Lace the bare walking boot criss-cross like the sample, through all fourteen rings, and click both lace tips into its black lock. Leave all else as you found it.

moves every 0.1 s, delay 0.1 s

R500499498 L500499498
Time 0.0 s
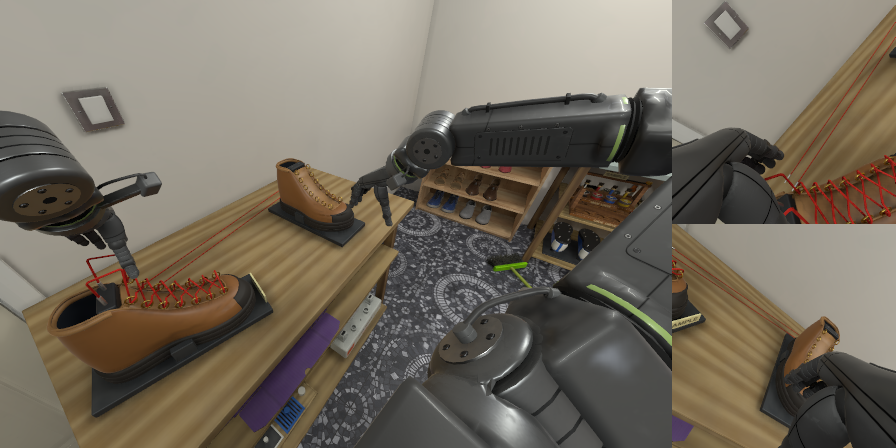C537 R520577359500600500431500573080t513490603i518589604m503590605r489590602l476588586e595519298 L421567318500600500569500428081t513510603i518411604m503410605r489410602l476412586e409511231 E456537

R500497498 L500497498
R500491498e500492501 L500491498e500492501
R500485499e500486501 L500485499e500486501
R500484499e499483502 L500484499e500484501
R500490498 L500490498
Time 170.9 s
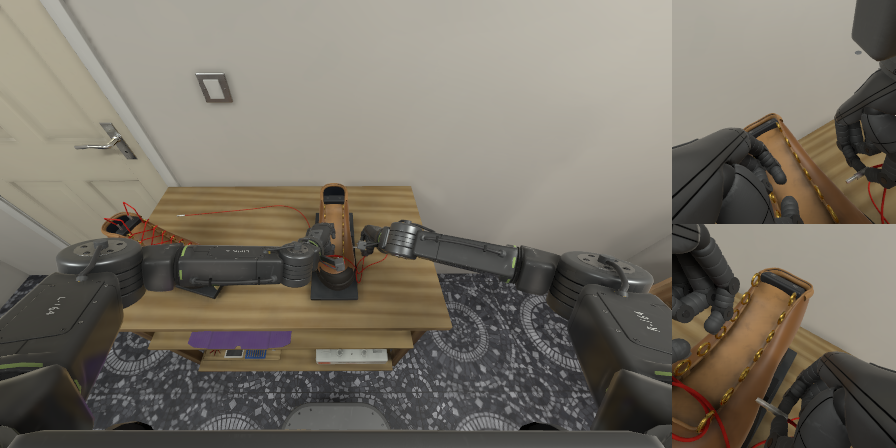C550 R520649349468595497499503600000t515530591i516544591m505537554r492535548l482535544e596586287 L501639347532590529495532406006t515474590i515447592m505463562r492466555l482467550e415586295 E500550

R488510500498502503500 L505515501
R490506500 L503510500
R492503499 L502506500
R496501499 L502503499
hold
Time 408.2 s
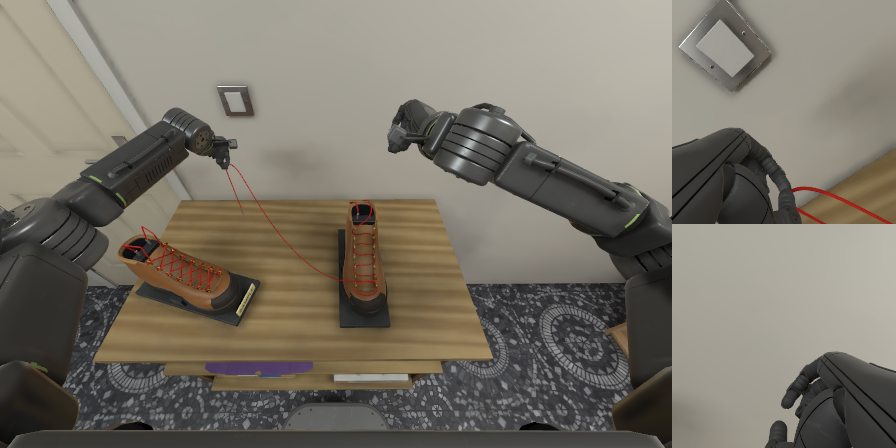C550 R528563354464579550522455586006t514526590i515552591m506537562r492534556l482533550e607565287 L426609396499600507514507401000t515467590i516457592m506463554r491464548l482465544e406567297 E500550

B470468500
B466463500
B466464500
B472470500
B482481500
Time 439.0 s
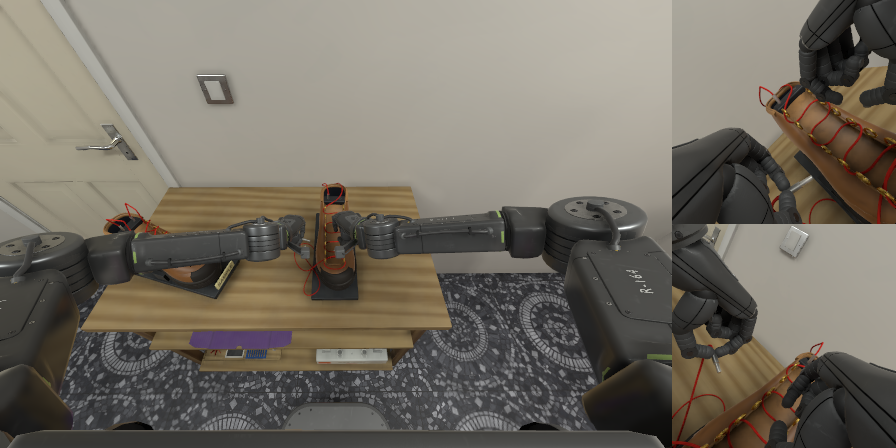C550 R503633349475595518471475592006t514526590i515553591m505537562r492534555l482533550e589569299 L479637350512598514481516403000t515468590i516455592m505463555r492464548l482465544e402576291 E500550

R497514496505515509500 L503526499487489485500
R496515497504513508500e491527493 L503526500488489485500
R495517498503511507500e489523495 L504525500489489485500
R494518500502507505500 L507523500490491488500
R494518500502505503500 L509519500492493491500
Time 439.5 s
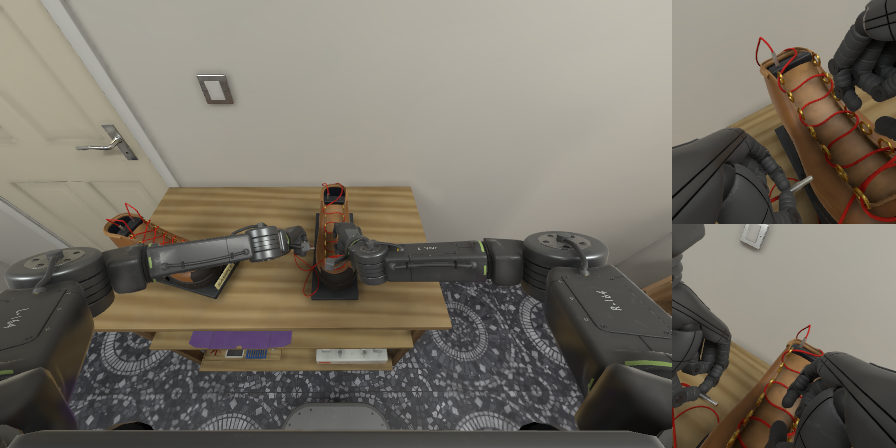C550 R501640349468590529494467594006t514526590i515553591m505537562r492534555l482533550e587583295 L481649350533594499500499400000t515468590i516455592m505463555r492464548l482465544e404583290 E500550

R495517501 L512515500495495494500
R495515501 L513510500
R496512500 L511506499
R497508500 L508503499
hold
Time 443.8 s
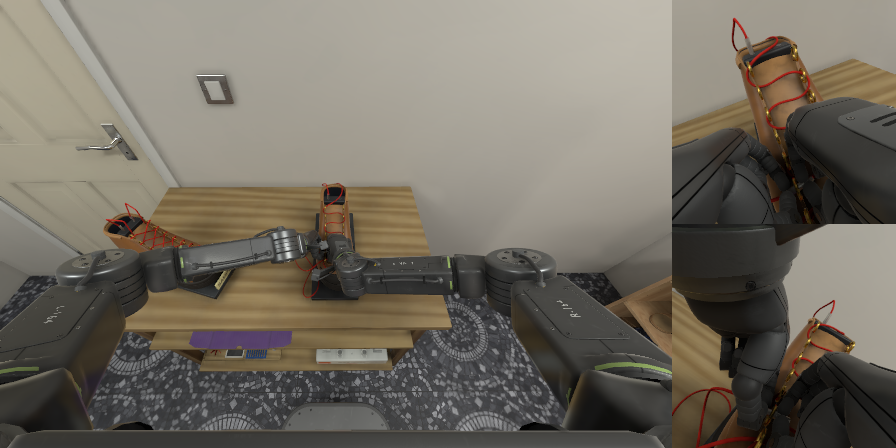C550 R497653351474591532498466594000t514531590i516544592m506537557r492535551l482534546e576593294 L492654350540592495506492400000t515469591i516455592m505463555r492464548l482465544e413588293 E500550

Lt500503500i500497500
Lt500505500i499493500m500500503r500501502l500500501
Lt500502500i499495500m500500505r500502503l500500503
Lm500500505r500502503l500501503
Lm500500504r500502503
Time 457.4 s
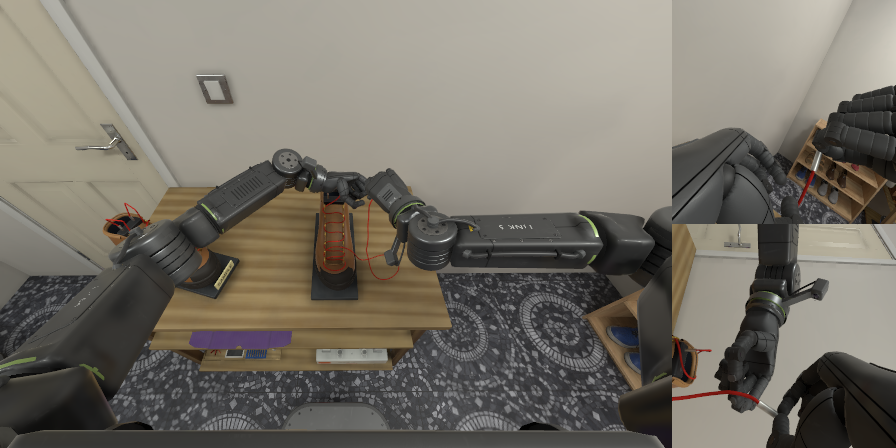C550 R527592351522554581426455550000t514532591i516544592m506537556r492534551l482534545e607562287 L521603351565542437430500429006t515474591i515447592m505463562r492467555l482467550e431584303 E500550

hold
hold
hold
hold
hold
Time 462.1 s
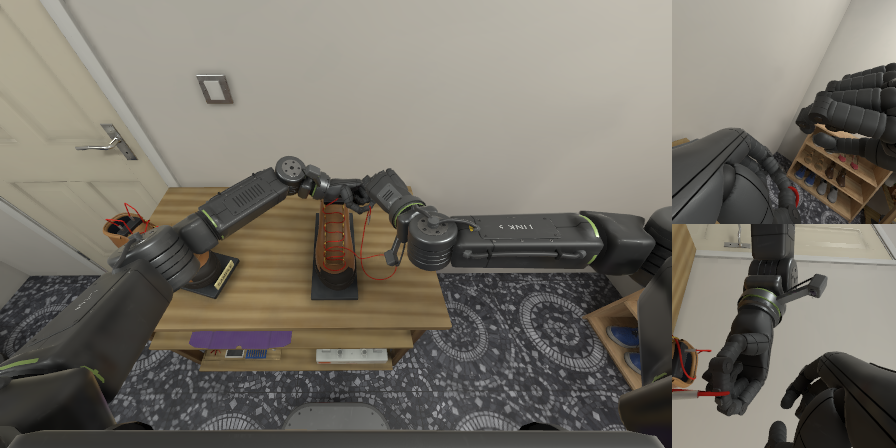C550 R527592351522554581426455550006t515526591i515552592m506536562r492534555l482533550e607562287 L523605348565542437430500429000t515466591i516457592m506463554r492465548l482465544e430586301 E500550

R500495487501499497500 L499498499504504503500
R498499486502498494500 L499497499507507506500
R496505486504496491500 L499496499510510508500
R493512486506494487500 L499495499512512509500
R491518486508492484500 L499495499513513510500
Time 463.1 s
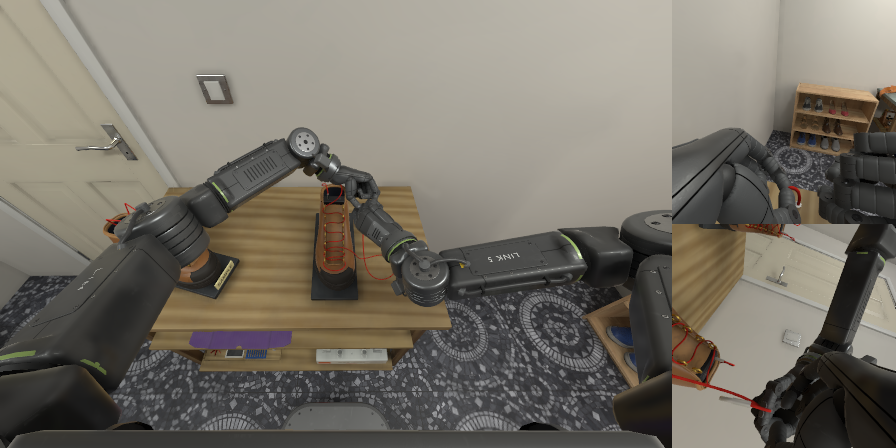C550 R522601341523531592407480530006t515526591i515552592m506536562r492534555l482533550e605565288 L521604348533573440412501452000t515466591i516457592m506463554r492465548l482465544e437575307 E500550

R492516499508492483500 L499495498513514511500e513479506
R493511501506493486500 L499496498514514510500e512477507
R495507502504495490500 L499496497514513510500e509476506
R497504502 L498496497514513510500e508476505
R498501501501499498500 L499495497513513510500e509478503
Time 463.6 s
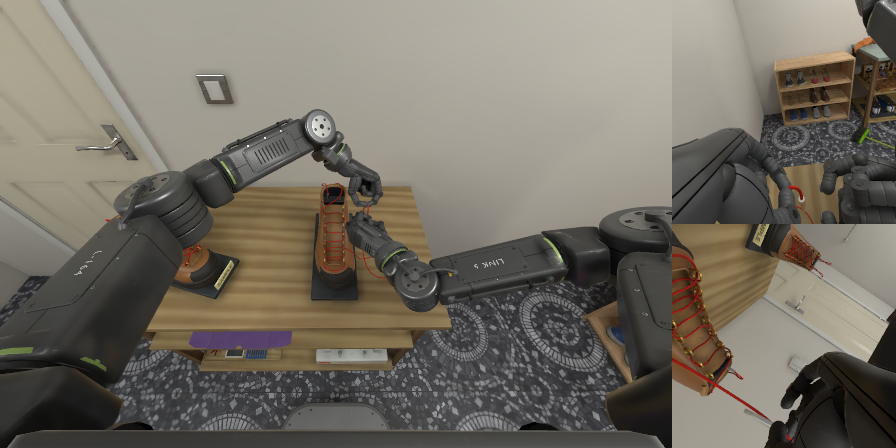C550 R519607341518518597402499519006t515526591i515552592m506536562r492534555l482533550e602566291 L520603348509588453405494471000t515466591i516457592m506463554r492465548l482465544e441566310 E500550

L499495497513513510500e511477504
L499496497512512509500e510480503
L499497498510509507500
L499498498507506505500
L499499498504504503500
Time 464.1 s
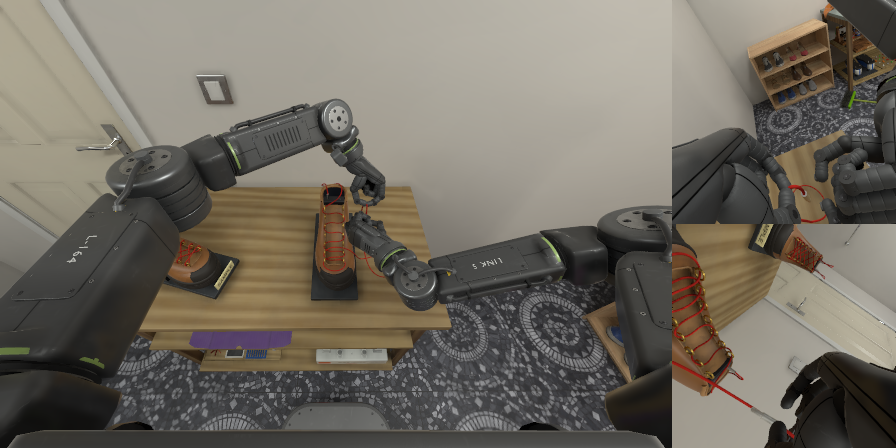C550 R519607342518517597402500518006t515526591i515552592m506536562r492534555l482533550e601566291 L519602348490595470402485486000t515466591i516457592m506463554r492465548l482465544e444557311 E500550

hold
hold
hold
hold
hold
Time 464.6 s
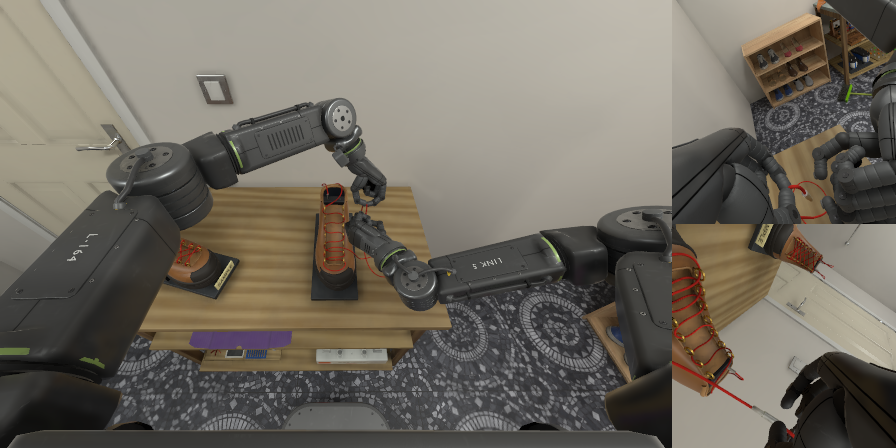C550 R519607342518517597402499518006t515526591i515552592m506536562r492534555l482533550e601566291 L519602348487595472402483488000t515466591i516457592m506463554r492465548l482465544e445556311 E500550

R500499502499500499500
R500499505498500498500
R500499509498500497500
R499499510497500496500
R499499508
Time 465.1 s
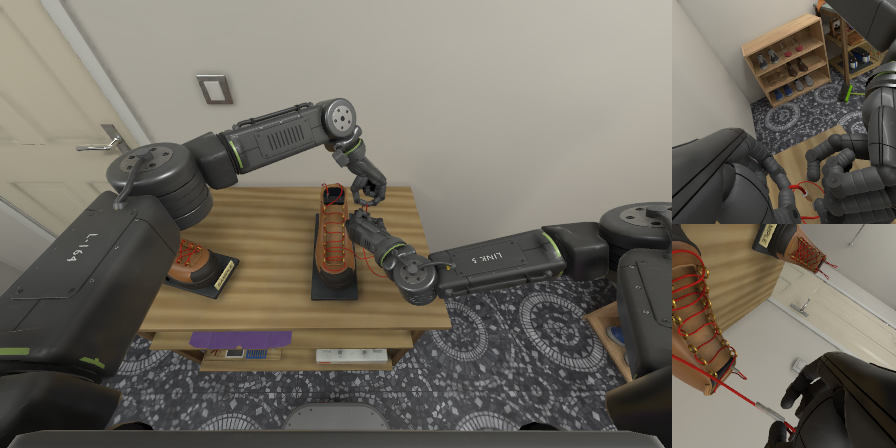C550 R519607344518519597402502518006t515526591i515552592m506536562r492534555l482533550e601565292 L519602348487595472402483488000t515466591i516457592m506463554r492465548l482465544e445556311 E500550

R500499506498500498500
hold
hold
hold
Rt500503500i500497500
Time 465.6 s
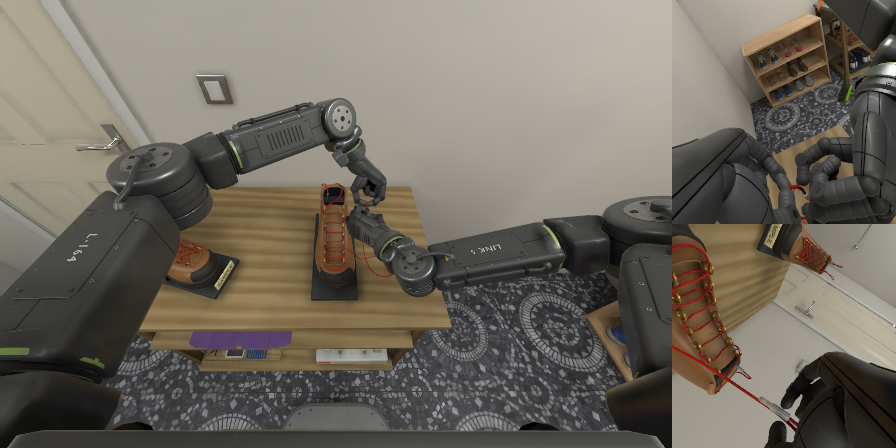C550 R519607346519521596402505518006t515526591i515552592m506536562r492534555l482533550e601563292 L519602348487595472402483488000t515466591i516457592m506463554r492465548l482465544e445556311 E500550

Rt500505500i500494500
hold
Rt500503500i501494500
Rt500503500i501494499
Rt500499499i500499499
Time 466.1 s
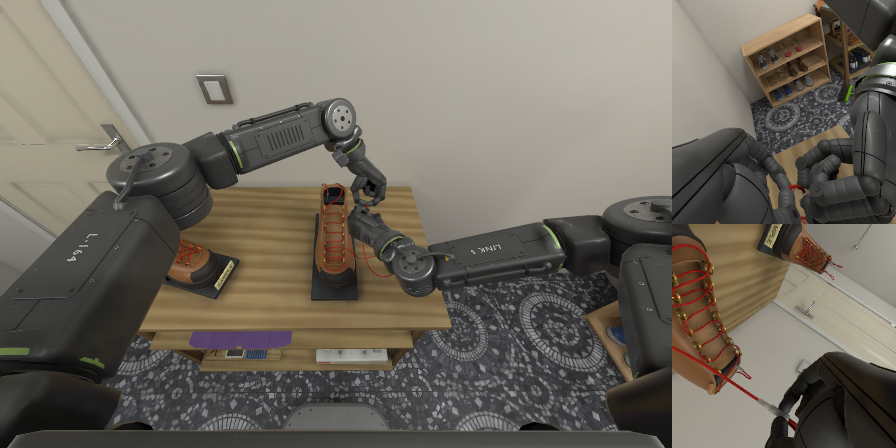C550 R520607346519521596402505518000t515530591i516546593m506536562r492534555l482533550e601563292 L519602348487595472402483488000t515466591i516457592m506463554r492465548l482465544e445556311 E500550

Rt500502498i500498498r500500499l500500499
Rt501504497i501497497m500500497r500500497l500500498
Rt501504498
Ri501496498l501500498
Rm500500497r499500498l501500498
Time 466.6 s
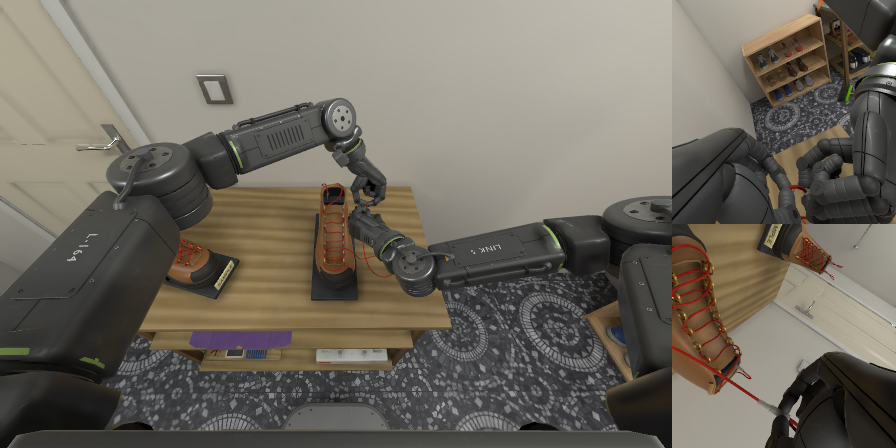C550 R520607346519521596402505518000t515530590i516545591m506536559r492534553l482533548e601563292 L519602348487595472402483488000t515466591i516457592m506463554r492465548l482465544e445556311 E500550

Rr499500498
Rm500500497r500500498l500500498
hold
Rm500501498r500501498l500501498
Lt500498498i500502498m500500502r500500501l500500501
Lt500504499i499495499m500500505l501502503
Lt500507500i499491500m500500505r500500504l501502505
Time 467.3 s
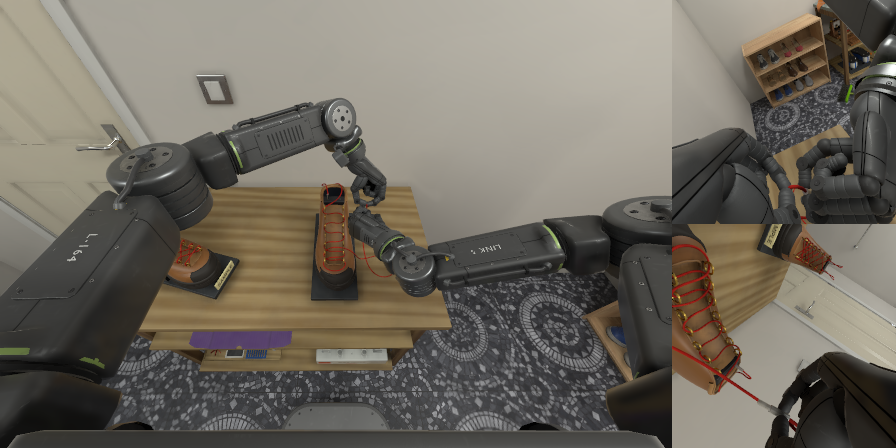C550 R520607346519521596402505518000t515530590i516545591m506537555r492534549l482534544e601563292 L519602348487595472402483488000t515466591i516457592m506463555r492465548l482465544e445556311 E500550

Lt500508500i499491500r500501504l500501503
Li499494500m500500502
Lt500502500m500500503r500500502l500500501
Lr500500502
Ll500500501
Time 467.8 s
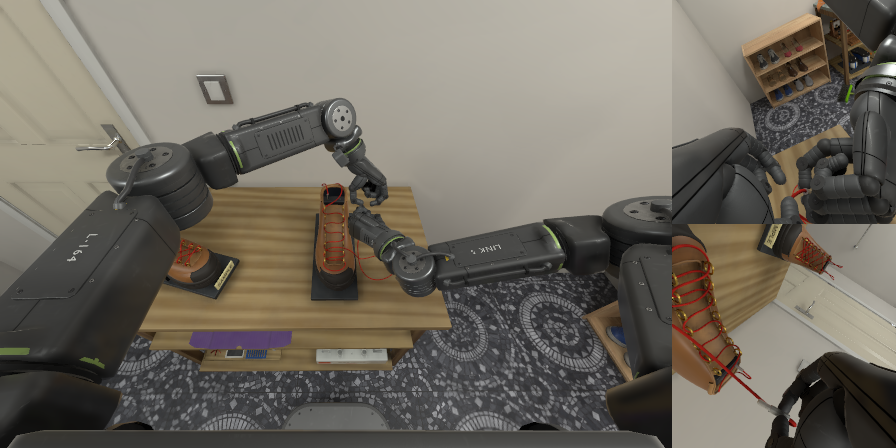C550 R520607346519521596402505518000t515530590i516545591m506537555r492535549l482534544e601563292 L519602348487595472402483488007t514474590i515447591m506463561r492466553l482467548e445556311 E500550

Li500501500l500500501
Lr500500501l500500501
hold
hold
hold
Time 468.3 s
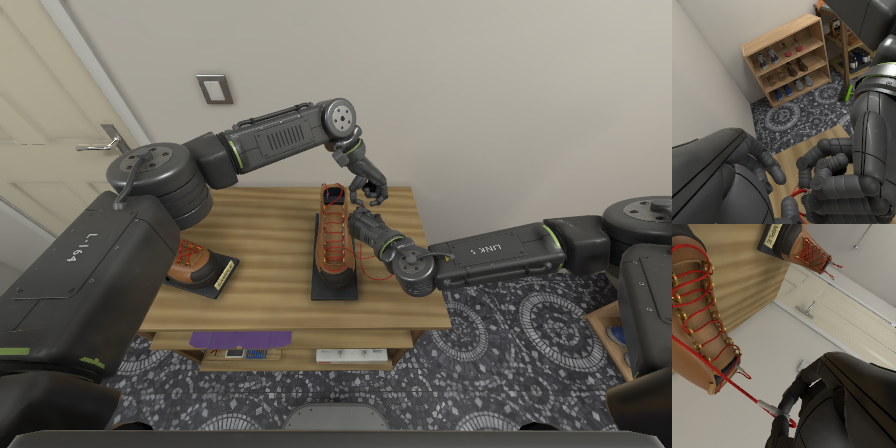C550 R520607346519521596402505518000t515530590i516545591m506537555r492535549l482534544e601563292 L519602348487595472402483488006t514474590i515447592m506463562r492466555l482467550e445556311 E500550

hold
hold
hold
hold
hold
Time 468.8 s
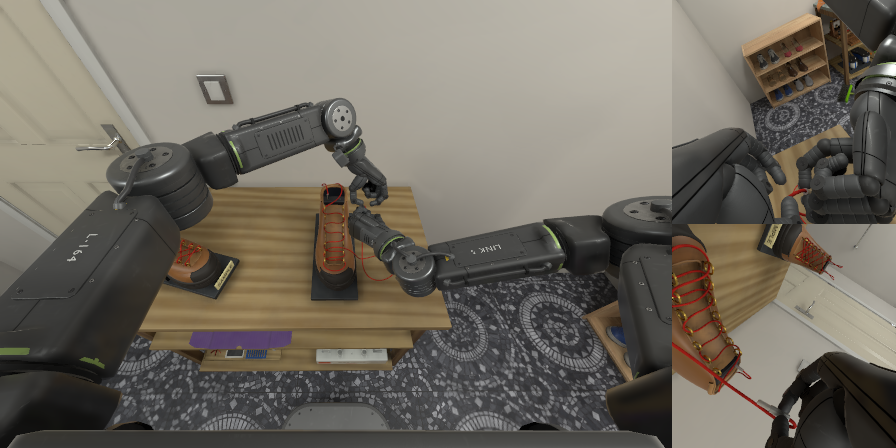C550 R520607346519521596402505518000t515530590i516545591m506537555r492535549l482534544e601563292 L519602348487595472402483488006t514474590i515447592m506463562r492466555l482467550e445556311 E500550

hold
hold
hold
hold
hold
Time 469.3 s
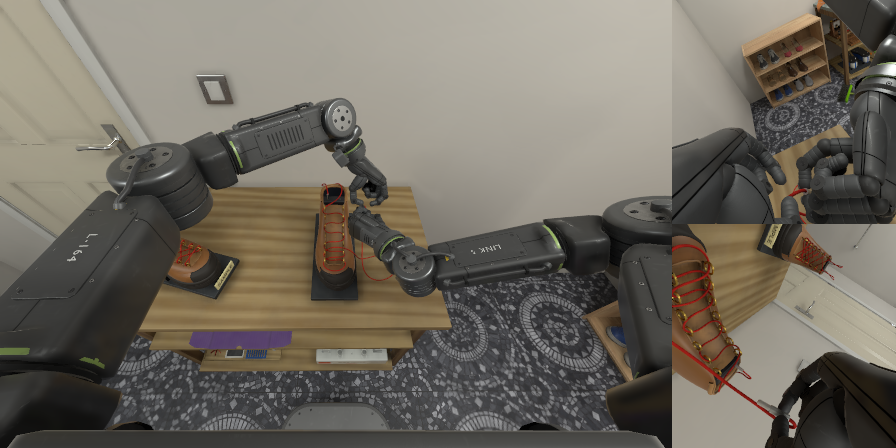C550 R520607346519521596402505518000t515530590i516545591m506537555r492535549l482534544e601563292 L519602348487595472402483488006t514474590i515447592m506463562r492466555l482467550e445556311 E500550

hold
R499501500498502503500 L496495500
R499502501495504506500 L493492502
R500504501492507510500 L490490504501498500500
R500504502490508513500 L489491504501495499500
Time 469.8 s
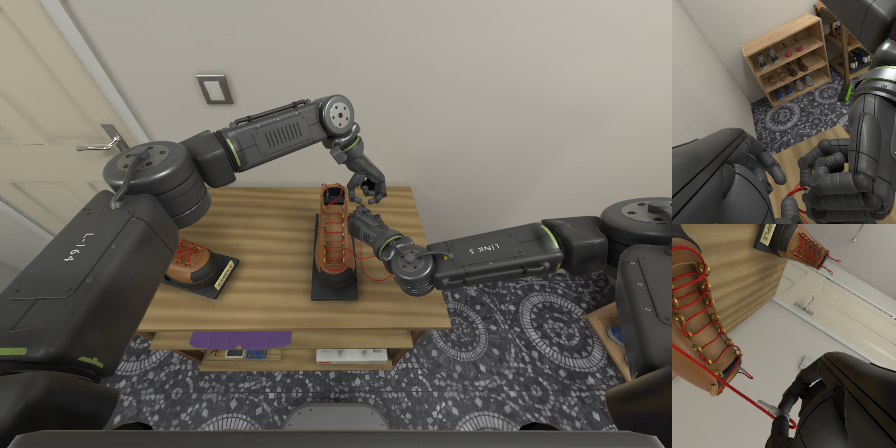C550 R520608347520525595402501521000t515530590i516545591m506537555r492535549l482534544e601563292 L518601348487595472402483488006t514474590i515447592m506463562r492466555l482467550e444555311 E500550

R501505502489509515500 L487494503502492498500
R501505503488510516500e498504501 L486498502503489497500
R501505503488510516500 L485502501505486497500
R501505503488511516500 L484505501505484497500
R501506503488510515500 L484507500506482496500e470498494
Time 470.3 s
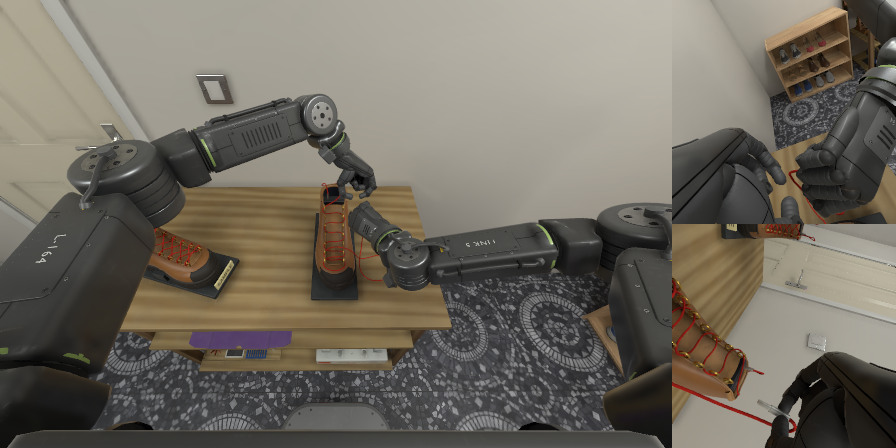C550 R520611348525547585408483536000t515530590i516545591m506537555r492535549l482534544e600565292 L513599350494597475405487472006t514474590i515447592m506463562r492466555l482467550e435554311 E500550

R501505503488510516500 L484508500506482496500
R502505503488510516500t502504499i500497499r500501499l500501499 L485508499506481496500
R503506503488511516500 L485509499505481496500
R503506503489511516500 L485509498505481496500
R502506503489510516500 L485510499506481496500
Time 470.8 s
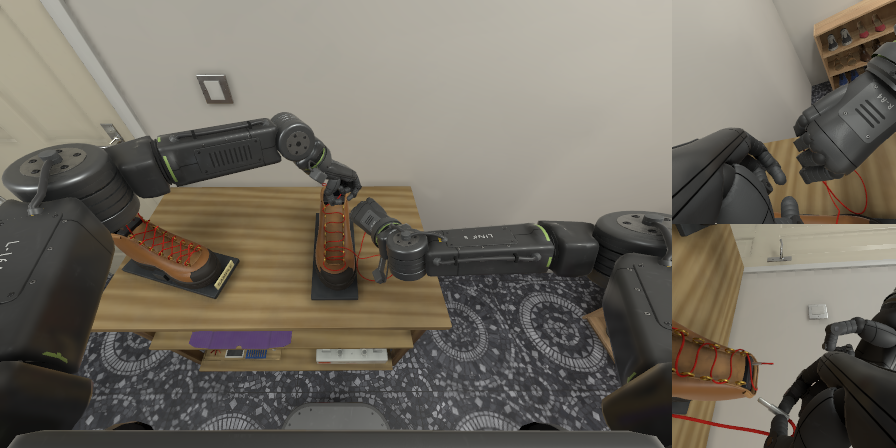C550 R522614350524568570422471555000t516531590i516545592m506537555r492535548l482535543e601568291 L506603351506598484416496445006t514474590i515447592m506463562r492466555l482467550e422553307 E500550

R502506504488510516500 L485509499506481495500
R502506504488510516500e500502499 L486509499506481495500
R502506503488510516500e500502499 L486509498506482496500
R503507503488510515500e500502499 L486510498506482496500
R503511503488510515500 L486510498505481496500
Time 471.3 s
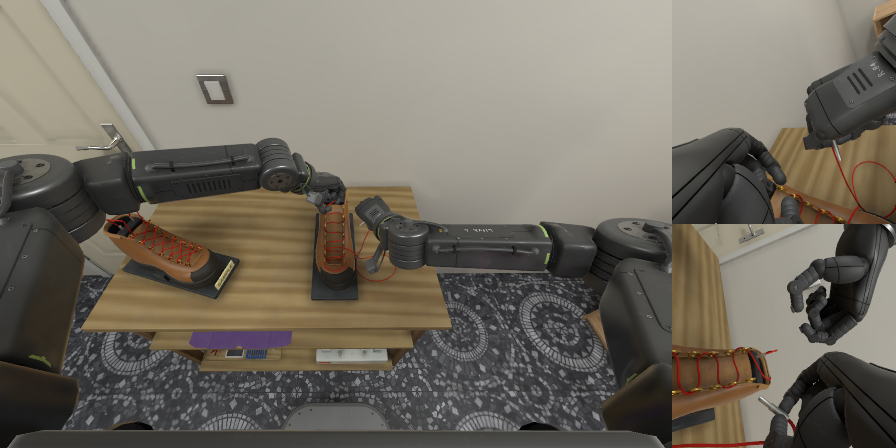C550 R522618351514584553440465572000t516531590i516545592m506537554r492535548l482535543e601571290 L500608352516599496436507424006t514474590i515447592m506463562r492466555l482467550e412554303 E500550

R502515504488510516500 L486510499505481496500
R501520504488511516500 L488511499506481495500
R500523505489511516500 L489513499507482495500e492521492
R499526504489510516500 L494518498508483494500
R499527504489510516500t500503498i501496498 L498523498509484494500
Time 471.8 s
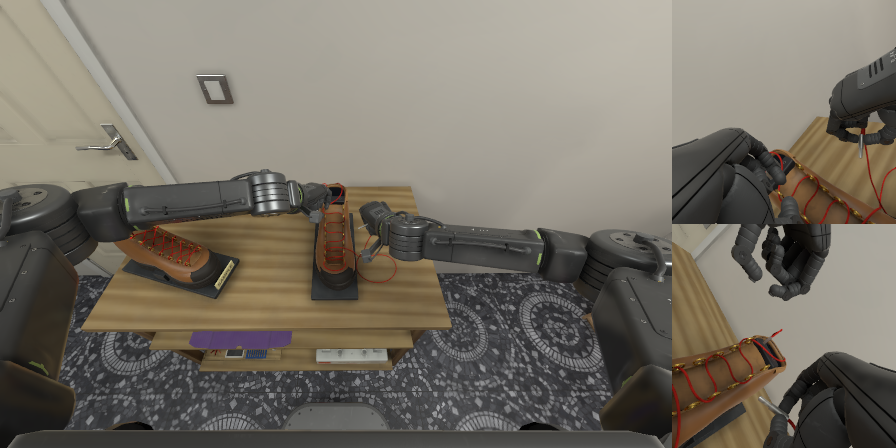C550 R523627353499594535462467586000t516531590i516545592m506537554r492535548l482535543e601575289 L495613352522597511461519410006t514474590i515447592m506463562r492466555l482467550e407562299 E500550

R500528504488510516500 L503529497511485492500
R500528504488511516500 L507533497512486491500
R500529504488510516500e494513498 L511536497513488491500
R500528504488510516500 L513537497512489492500
R500528504489510515500 L513536498511491493500e520540490
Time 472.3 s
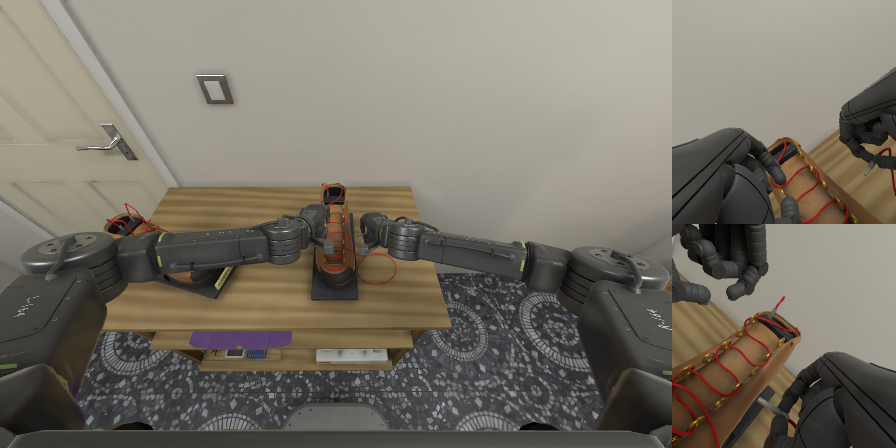C550 R522640355479596519484477596000t516530590i516545592m506537554r492535548l482535543e599583287 L497627352530590531485537408006t514474590i515447592m506463562r492466555l482467550e409580294 E500550

R499527504489510514500 L512534499509493494500
R495523503491508512500 L511530501507495496500
R492520503493506510500 L510526502505497497500
R489515502496504506500 L508520503
R488510502 L506516503
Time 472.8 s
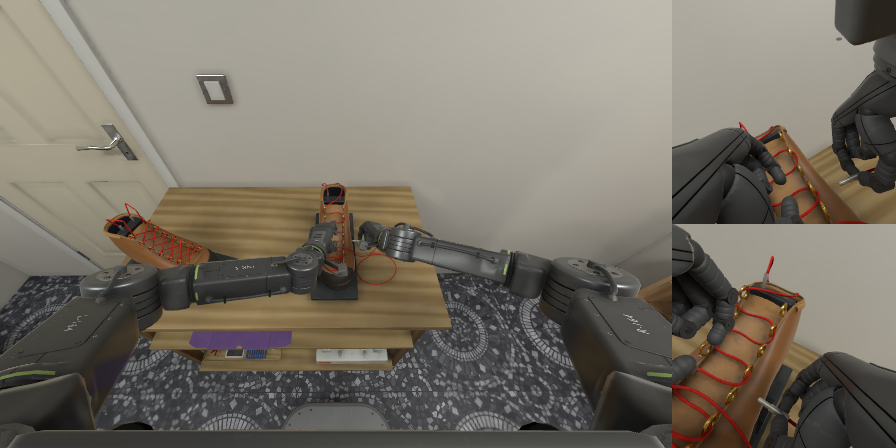C550 R519651357462592509499490600000t516530590i516545592m506537554r492535548l482535543e595588287 L503641353533584544496548412006t514474590i515447591m506463562r492466555l482467550e417595290 E500550

R489505501500501501500 L504511503
R492503500 L502507502
L501503501
hold
hold
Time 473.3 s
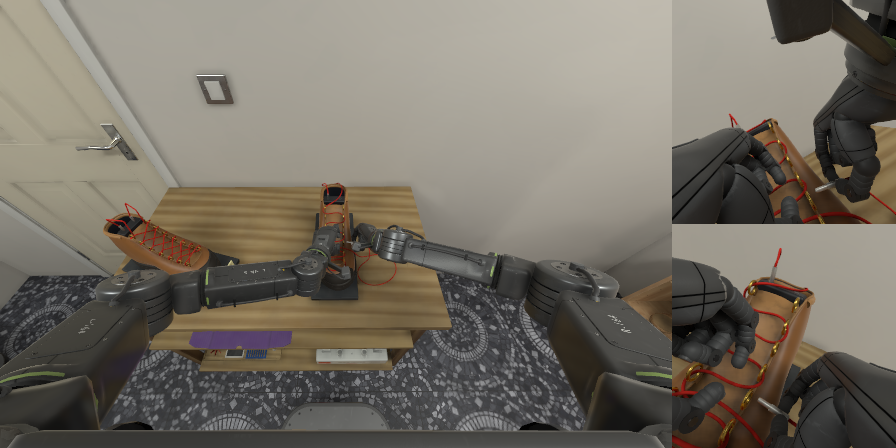C550 R516653357461592509501491600000t516530590i516545592m506537554r492535548l482535543e591591287 L504646355533583544496548412006t514474590i515447591m506463562r492466555l482467550e421598289 E500550

L500499499
hold
hold
hold
L500499499
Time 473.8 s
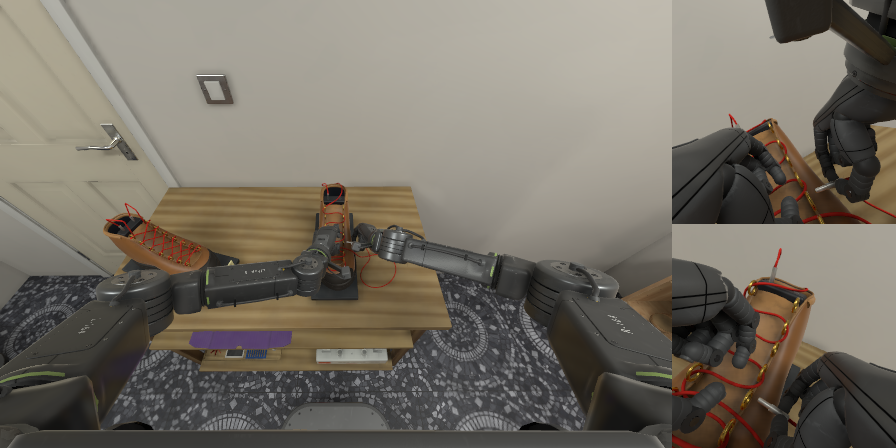C550 R516653357461592509501491600000t516530590i516545592m506537554r492535548l482535543e591591287 L504646355533583544496548412006t514474590i515447591m506463562r492466555l482467550e421598289 E500550

L501499499
hold
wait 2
R499499498501501496500 L500501500
R497498498503502491500 L500503501501500499500
R495497497504502488500t499503499i500496497 L501505501502500498500
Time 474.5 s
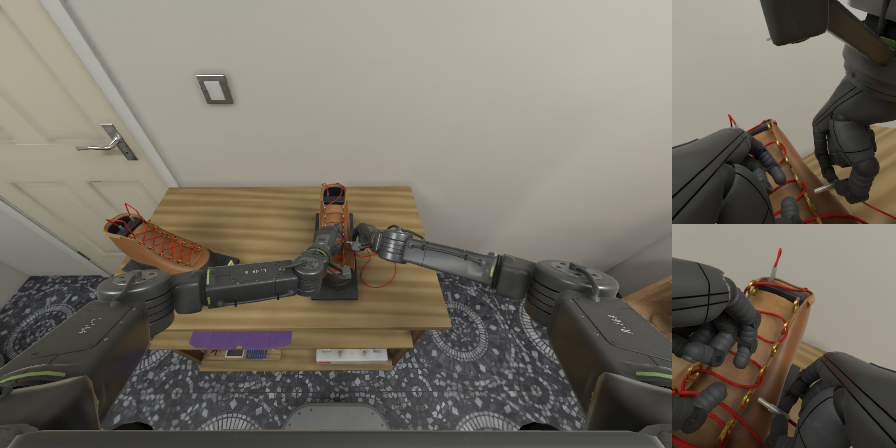C550 R516653357462592509501491600000t516530590i516545592m506537554r492535548l482535543e590592287 L504646355533583544496548412006t514474590i515447591m506463562r492466555l482467550e421598290 E500550

R494497497505503487500e487500508 L501507501503500498500e505504499
R492497497504502490500 L501507502503500498500
R491498498503501493500 L502507502503501498500
R490498499 L502507502503501497500
R491498499 L502506501503500497500
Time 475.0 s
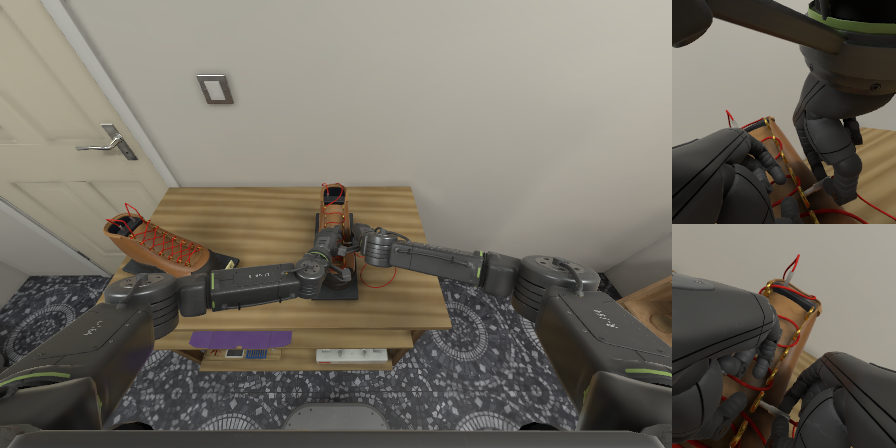C550 R514653357477596515502485599000t515530590i516544591m506537554r492535548l482535543e586592290 L505649356536581547497551414006t514474590i515447591m506463562r492466555l482467550e423600289 E500550

R492498499 L501505501
R494499498 L500503501502500499500
hold
hold
hold
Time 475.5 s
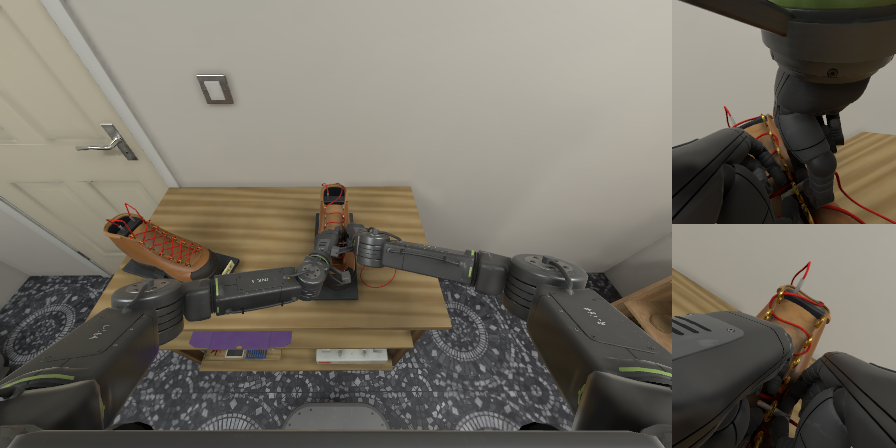C550 R510652357479596516502484599000t514530590i516544591m506537554r492535548l482535543e583593291 L506651357538578550499554416006t514474590i515447591m506463562r492466555l482467550e424602287 E500550

Lt500498500i500503500
R500499499 Lt500496500i501505500
hold
Lt500497500i501505500
Lt500497500i500505500
Lt500497500i500505500
